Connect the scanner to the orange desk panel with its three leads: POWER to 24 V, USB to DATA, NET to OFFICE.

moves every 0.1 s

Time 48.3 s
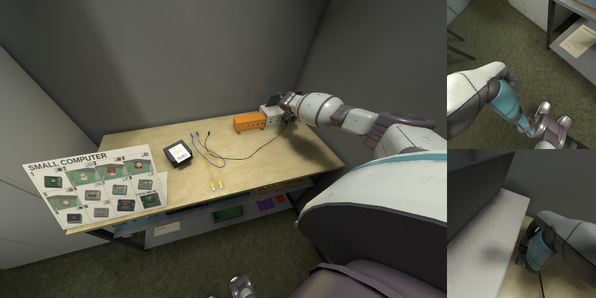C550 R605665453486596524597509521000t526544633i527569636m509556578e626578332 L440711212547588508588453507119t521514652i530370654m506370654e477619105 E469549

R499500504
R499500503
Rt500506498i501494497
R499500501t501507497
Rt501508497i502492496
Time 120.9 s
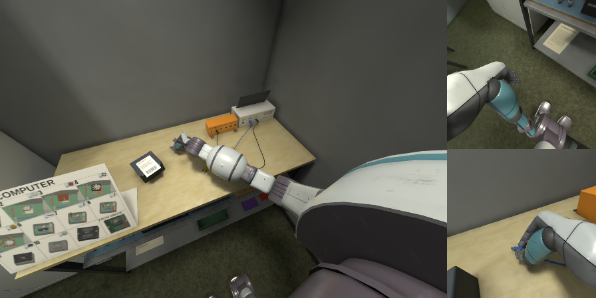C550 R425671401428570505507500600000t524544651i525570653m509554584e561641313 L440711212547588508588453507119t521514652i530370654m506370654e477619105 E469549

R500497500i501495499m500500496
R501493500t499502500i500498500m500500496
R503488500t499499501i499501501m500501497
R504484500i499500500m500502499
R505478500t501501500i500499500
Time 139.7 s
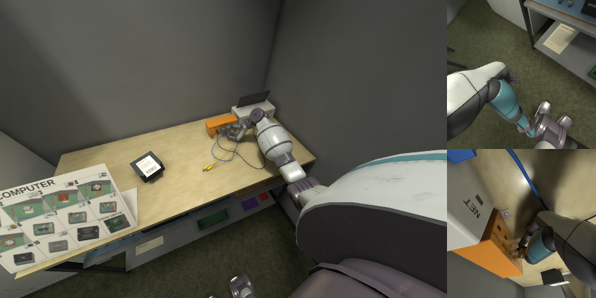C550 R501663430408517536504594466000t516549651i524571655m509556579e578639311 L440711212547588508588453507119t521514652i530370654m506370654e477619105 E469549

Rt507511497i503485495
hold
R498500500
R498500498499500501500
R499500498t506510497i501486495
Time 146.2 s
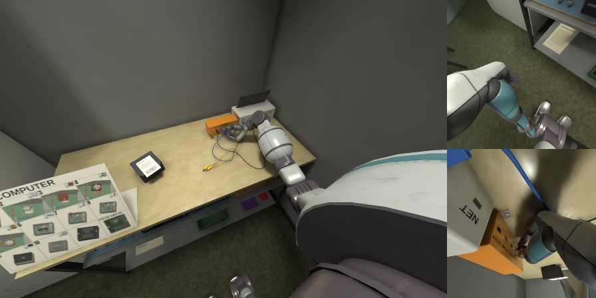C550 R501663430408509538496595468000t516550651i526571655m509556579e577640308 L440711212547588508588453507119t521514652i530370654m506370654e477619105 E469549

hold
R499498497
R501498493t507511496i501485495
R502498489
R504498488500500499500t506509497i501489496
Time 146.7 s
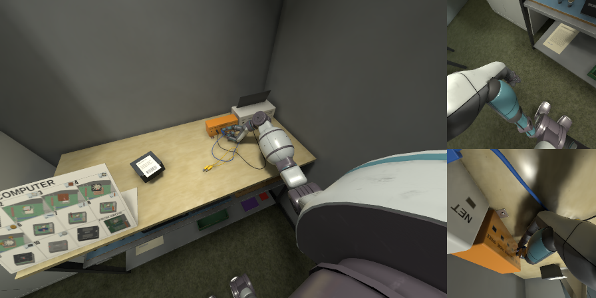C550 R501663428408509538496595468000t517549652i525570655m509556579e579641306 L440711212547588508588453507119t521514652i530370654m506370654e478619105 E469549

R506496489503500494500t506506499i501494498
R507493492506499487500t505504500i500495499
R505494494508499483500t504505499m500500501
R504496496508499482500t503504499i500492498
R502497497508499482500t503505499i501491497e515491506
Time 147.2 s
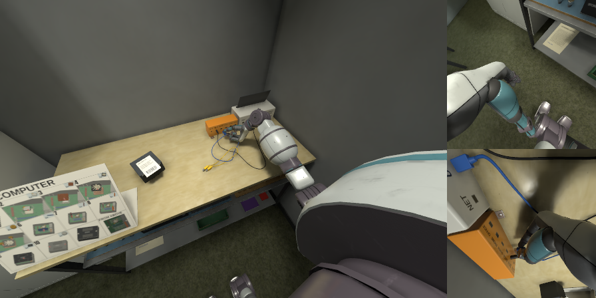C550 R504661424411524539516596477000t519547653i524571656m509556579e586640304 L440711212547588508588453507119t521514652i530370654m506370654e477619105 E469549

R502496499508499482500t504507499i502490497
R501497499508499483500t503505499i501493498
R501498499507499483500t503507498i501492497
R500498499508500482500t503509498i501490497
R500499499508500482500t503507498i501492497m500500499
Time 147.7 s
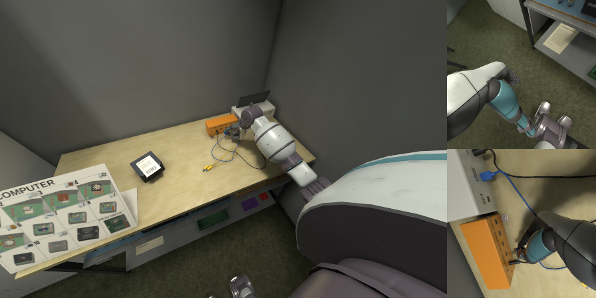C550 R505661423423547543548587492000t519546653i524570655m509556579e591636308 L440711212547588508588453507119t521514652i530370654m506370654e477619105 E469549

R499500499508499482500i501493498
R499500499508499483500t503508497i501491497
R498500499508499483500t503507498i501493498e501493510
R499500498508500483500t503508498i502491497
R499500498509500482500t503509498i502490497
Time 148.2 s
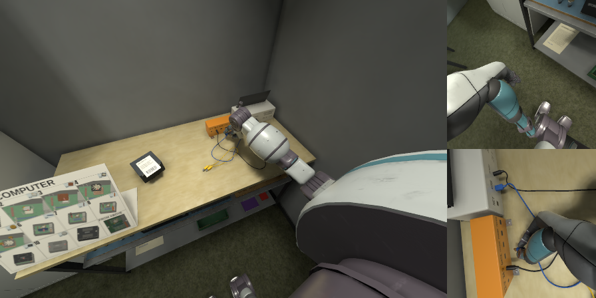C550 R505661423438561550572570504000t519546653i525570655m509556579e591633312 L440711212547588508588453507119t521514652i530370654m506370654e477619105 E469549

R498502497509500482500t503511497i502488496
R497502498509500483500t503512497i501487496
R497501497508501483500t504513496i502486495e493497508
R498503496509501483500
R498503496509501483500t504511497i502488496e487504501
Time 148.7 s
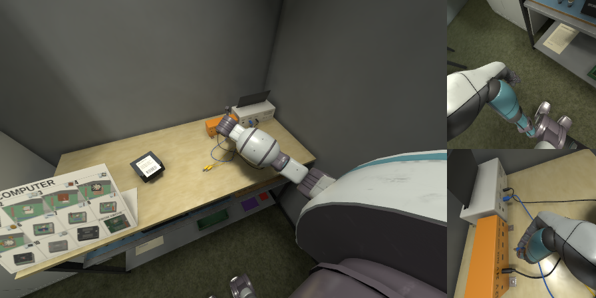C550 R505663422458568560589544512000t519546653i525569655m509556579e588632315 L440711212547588508588453507119t521514652i530370654m506370654e477619105 E469549

R498505495509501483500t503510497i501490496e481512494
R497504494509501483500t503511497i501489496e477516490
R498506493509502482500t504512496i502487495e477517487
R499507493509502483500t504513496e477516486
R500509493509502483500e479516485
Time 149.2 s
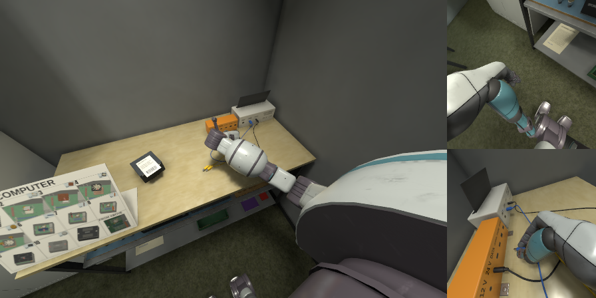C550 R505665419480568571598514515000t519546653i524570655m509556579e579639311 L440711212547588508588453507119t521514652i530370654m506370654e478619105 E469549

R501511493509502484500e482515485
R500512495506501489500e485512486
R500510498e489509488
R501508500t504511497i502489496
R500508499t502507498i501493498
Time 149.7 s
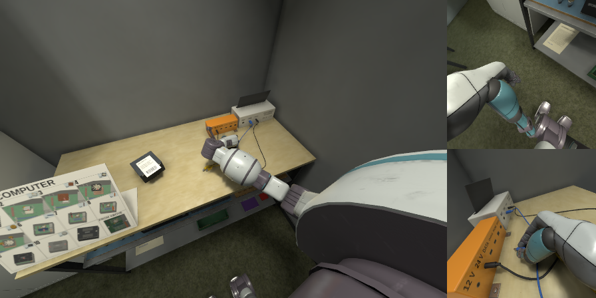C550 R506670418489565575599500514000t519546653i525570655m509556579e573644305 L440711212547588508588453507119t521514652i530370654m506370654e477619105 E469549

R500503500t500502499i500497499
Rt499500500i499500500
Rt499499500
Rt499498500i500500499
Ri500500499
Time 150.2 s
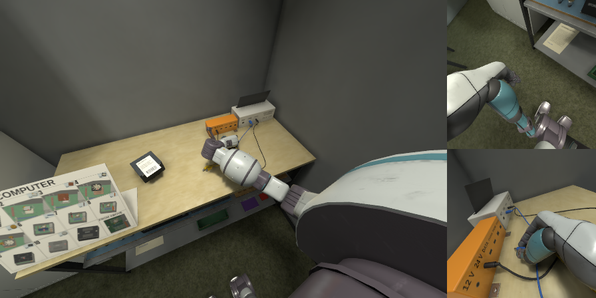C550 R506670418489564576599500514000t520546653i524573655m509556579e572644304 L440711212547588508588453507119t521514652i530370654m506370654e477619105 E469549

Rt498495500i500502499
Rt499491500i500506499m500498503
Rt500487501i499509500m500499504
Rt500486501i499507500m500499509
Rt500488501i499503500m500500506
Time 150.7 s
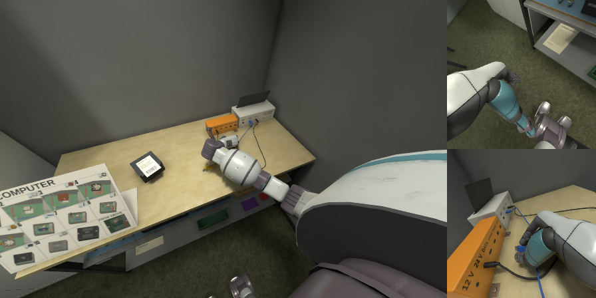C550 R506670418489565576599500514011t522537653i523581655m509555583e572644304 L440711212547588508588453507119t521514652i530370654m506370654e477619105 E469549

Ri500499500m500497506
Rm500499505
hold
Rt499499501
Rt498501501m499501502
Rt498502501
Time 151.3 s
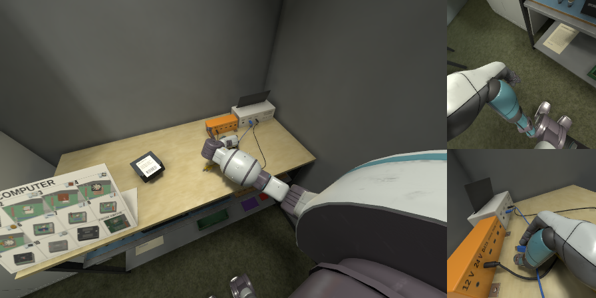C550 R506670418489565576599500514015t522531654i523580655m508554592e572644304 L440711212547588508588453507119t521514652i530370654m506370654e477619105 E469549

Rt498502500
Rt499504499i500497500m500501501
Rt499508499i500496500
Ri500496500
Ri500497500
Rt499500500i500499500
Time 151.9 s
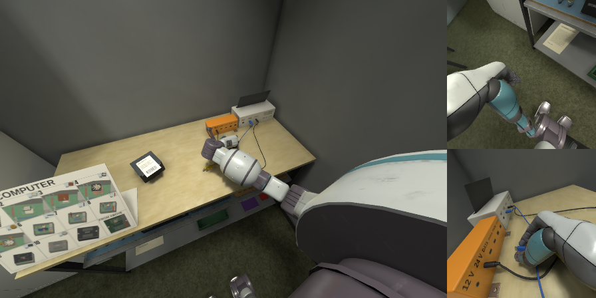C550 R506670418489565575599500514006t522538653i524576655m508555593e572644304 L440711212547588508588453507119t521514652i530370654m506370654e477619105 E469549

Rt499504499i500496499m500500499
Rt500508498i502491498m500499496
Rt500513496i502488496
Ri502490497m500500496
Rt500505499i500497499m500500496
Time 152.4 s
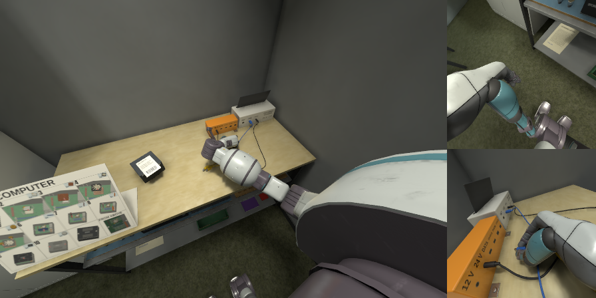C550 R506671418489565575599500514000t522544652i525569653m508554588e572644304 L440711212547588508588453507119t521514652i530370654m506370654e477619105 E469549

Rt500501500i500500501m500500496
Rm500500496
R501500498i500498500m500500496
R501501494t500501500i500498499
R501501491i500499500m500501499
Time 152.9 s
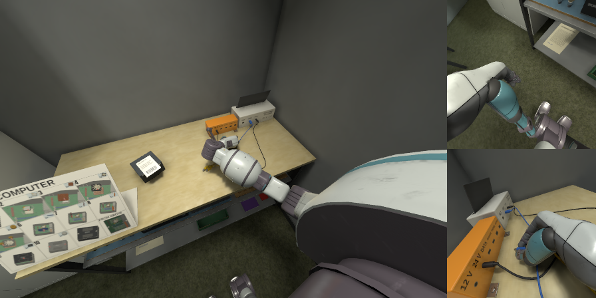C550 R506671416489565575599500514000t522543652i525570654m509554583e573644304 L440711212547588508588453507119t521514652i530370654m506370654e477619105 E469549

R501500490t500501500m500500501
R501500491m500500502
R501500493e499505491
R501501495t500501500m500500502e497505491
R500501497i500499500m500500502
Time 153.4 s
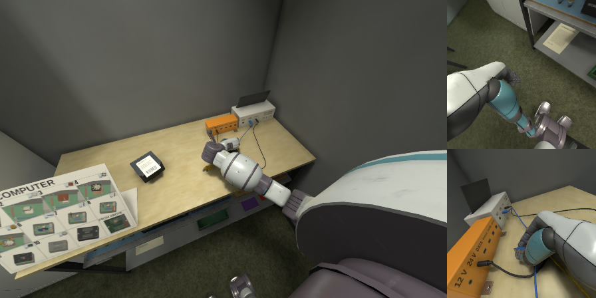C550 R507671413489565575599500514000t523543653i525571655m509554585e573646300 L440711212547588508588453507119t521514652i530370654m506370654e477619105 E469549

Rt499500501m500500503
Rm500500503
hold
hold
Rt500500499i500499500m500500499
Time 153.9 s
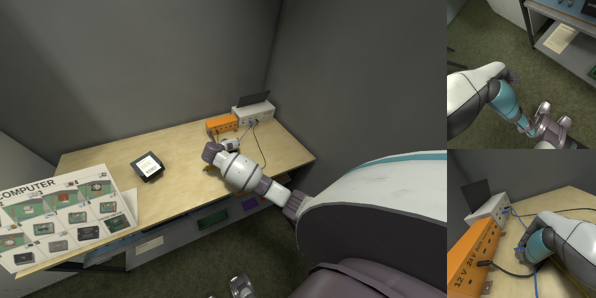C550 R507671412489565576599500514000t523543653i524571655m508554588e573646300 L440711212547588508588453507119t521514652i530370654m506370654e477619105 E469549

Ri500501500
Rt500499500
Rt500498500i500501500
Ri500502500
Rt499495500i499503500
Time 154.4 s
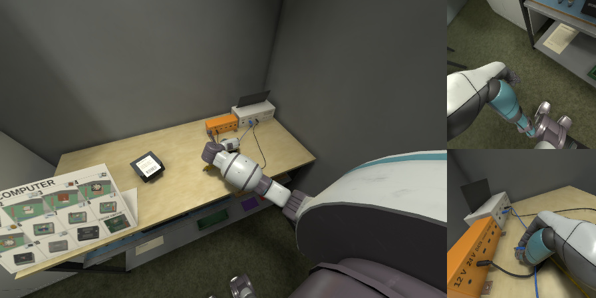C550 R507671412489565575599500514001t523542653i524573655m509554587e573646300 L440711212547588508588453507119t521514652i530370654m506370654e477619105 E469549

hold
Rt499495501i500502500
Ri500501500
hold
Rt499498500
hold
Rt499499500
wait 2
R501500497
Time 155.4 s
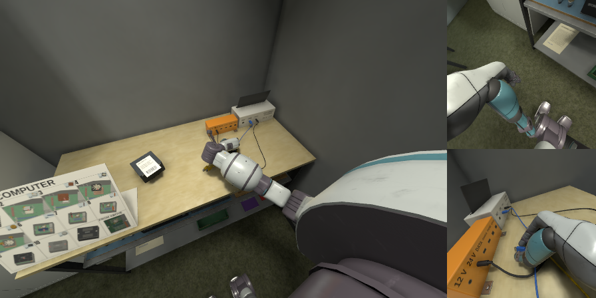C550 R507671412489565576599500514007t523538653i524575655m509554587e573646300 L440711212547588508588453507119t521514652i530370654m506370654e477619105 E469549

R501500493t498500500
R502501491e501504491
R502501491e498506488
R502501492t498501500e496507486
R501501493e495507487
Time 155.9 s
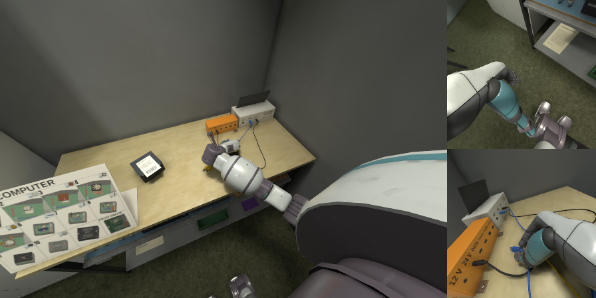C550 R507671409489565575599500514007t523538653i524575655m509554587e573648295 L440711212547588508588453507119t521514652i530370654m506370654e477619105 E469549

R501501496
R500501498
hold
hold
R500503500
R500505500t497502500i500498500m500500506
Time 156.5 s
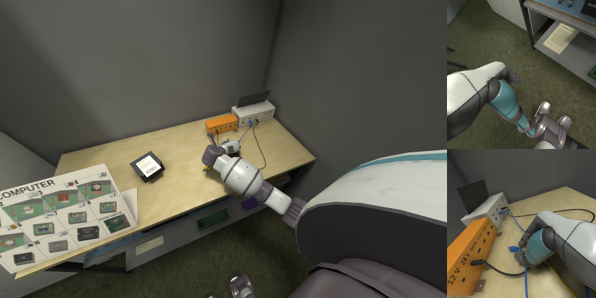C550 R508671407489564576599500514005t523539653i524575655m509554587e573649293 L440711212547588508588453507119t521514652i530370654m506370654e477619105 E469549

Rt498505500i501495500
R501505500
Rt497505500i500494500
Rt496506499i500495500
Rt496507499i500494500
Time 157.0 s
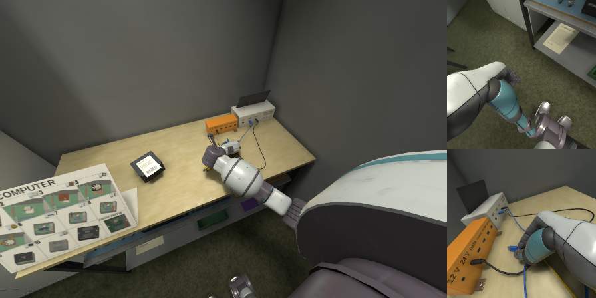C550 R508671407489564576599501514000t525542654i524569656m509554593e573650293 L440711212547588508588453507119t521514652i530370654m506370654e477619105 E469549

Rt496507499i500497499
R500504501499500499500i500499499
Rt496507499
Rt496508499
Rt496508499i500499500
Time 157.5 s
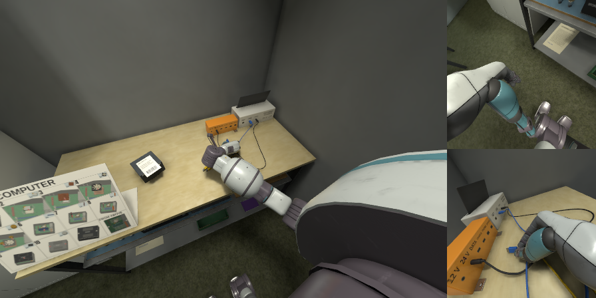C550 R507671407489564576599500514000t525546655i524569655m509554593e573650293 L440711212547588508588453507119t521514652i530370654m506370654e478619105 E469549

Rt496506498i500496499
Rt497512496i502489497m500500497
Rt498517494i503483495m500499496
Rt498518493i503483494
Rm500500496
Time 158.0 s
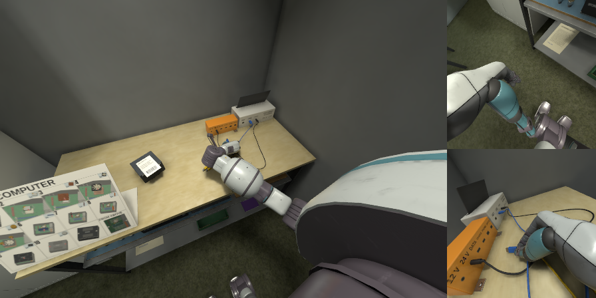C550 R507671407489564576599500514000t526547654i525567656m509554590e573650293 L440711212547588508588453507119t521514652i530370654m506370654e477619105 E469549

Rt497518494m500500496
Rm500500496
Rm500500496
hold
Rm500500496
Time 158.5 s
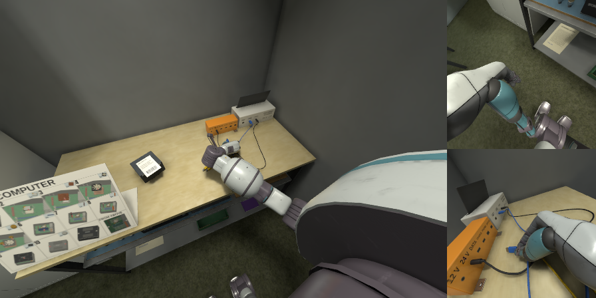C550 R507671407489564576599500514000t526548654i525567655m509554584e573650293 L440711212547588508588453507119t521514652i530370654m506370654e477619105 E469549

hold
R501502501m500500497
R501498501m500501498
R501493501
R501488501m500502498
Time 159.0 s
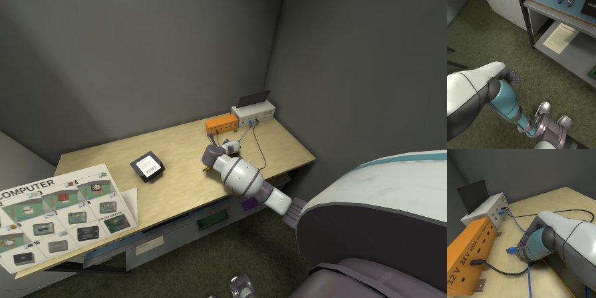C550 R508670407489565575599500514000t523548654i525567655m509554580e573649293 L440711212547588508588453507119t521514652i530370654m506370654e477619105 E469549

R500485501t500510496i501491497
R499483502t500505498i500496499m500501500
R499486503t501505498i500495498m500500501
R499492502t502507498i501493498
Rt502509497
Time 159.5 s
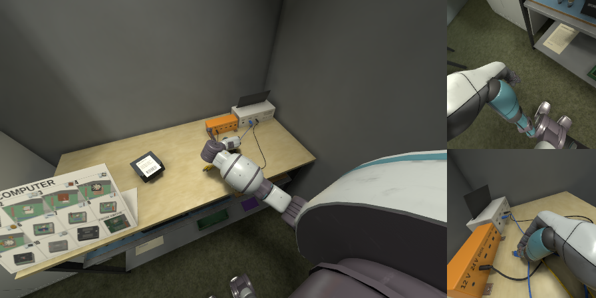C550 R507663408489565575599500514000t520550653i525565655m509556579e572649294 L440711212547588508588453507119t521514652i530370654m506370654e477619105 E469549

Rt502510497i501491497
Rt503511497i502490497
R501500500499500501500t503512496i502489496m500500501
R501500498495499505500t502505499i501496499m500500498e504499500
R502500496490498509500t501503499i500498499m500500501
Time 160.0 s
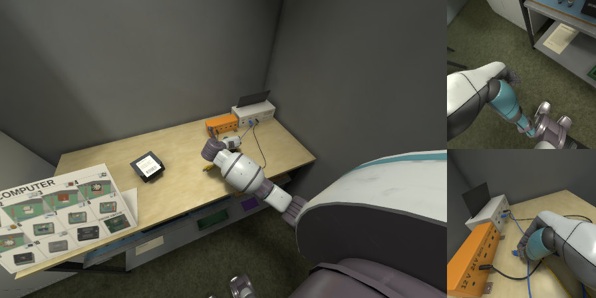C550 R508663407486567573599505515000t520550653i525565655m509556579e572649294 L440711212547588508588453507119t521514652i530370654m506370654e478619105 E469549

R503499495488497512500m500499503
R503499495487496513500m500499505
R503500495487496513500i501498499e504501497
R503500496487497512500t502503499m500500502e503500499
R503500497489497510500m500500502e502500499
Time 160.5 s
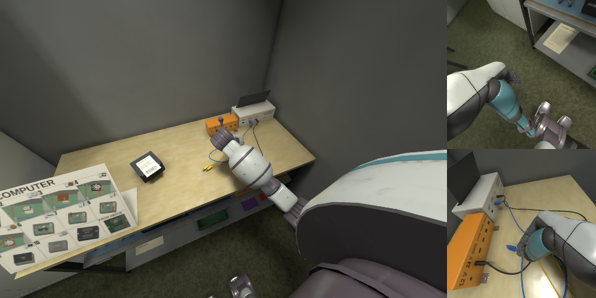C550 R508663404467576556594529517000t520550653i526566655m509555584e574649292 L440711212547588508588453507119t521514652i530370654m506370654e477619105 E469549

R502499498492498508500
R501501498495499504500
hold
Rt501502499
hold
R500500500
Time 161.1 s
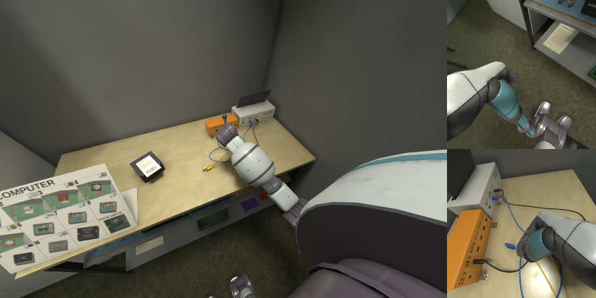C550 R508663404462577550592535516000t520550653i526566655m508555585e574649292 L440711212547588508588453507119t521514652i530370654m506370654e477619105 E469549

R500494500
R500485500
R500483500i500498500
R500490500
hold
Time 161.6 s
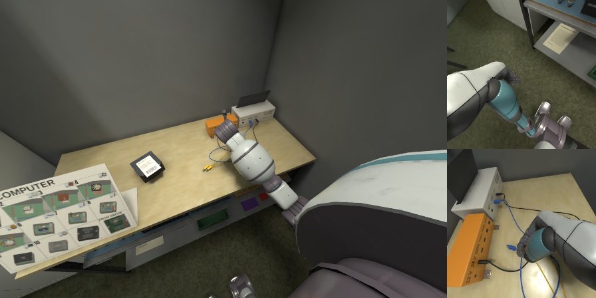C550 R508658404462577551592535516000t520549653i526566655m508555585e573649294 L440711212547588508588453507119t521514652i530370654m506370654e477619105 E469549

R500500500
hold
Ri500499499
Rt500496501i499508502
Rt500480504i497530504m500500502
Rt498458503i497547501m500499505
Rt502452501i498548497m500500507
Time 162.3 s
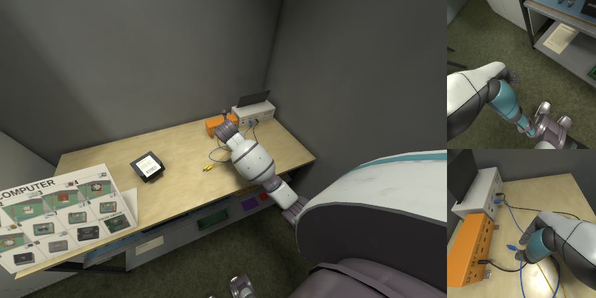C550 R508658404462577551592535516021t520531656i523591659m508554587e573649294 L440711212547588508588453507119t521514652i530370654m506370654e477619105 E469549

Rt502458497
Rt502472495i500519496
Ri499514496m500500501
hold
hold
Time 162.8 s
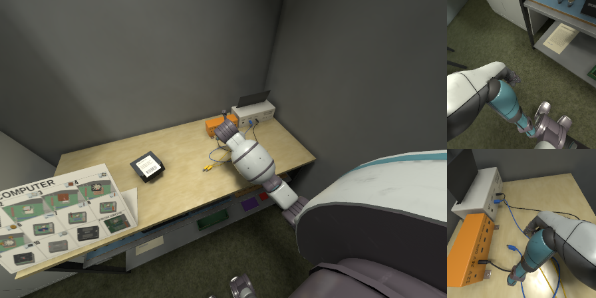C550 R508658404462577551592535516084t521487652i522628653m508555593e573649294 L440711212547588508588453507119t521514652i530370654m506370654e477619105 E469549

Ri500502499
R500502500t500506502i500498501
R500510500500500501500t500509502i500495502e504500497
R500518501t500512501i500493501e505501494
R501515501t500512500i500490501
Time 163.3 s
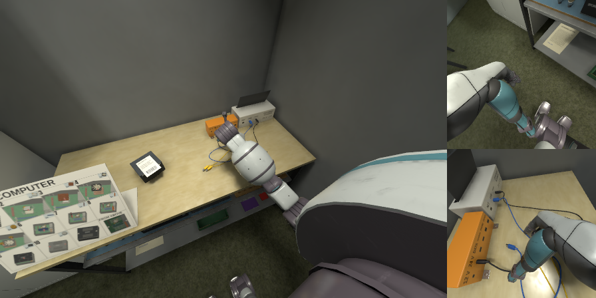C550 R508662404461577550592535516074t521495654i522623655m508554593e574649293 L440711212547588508588453507119t521514652i530370654m506370654e477619105 E469549

R500506500t500510500i500490500
Rt500509500i500493499
Rt500509500i500493499
Rt500509497i499492499
Rt501510491i500490496
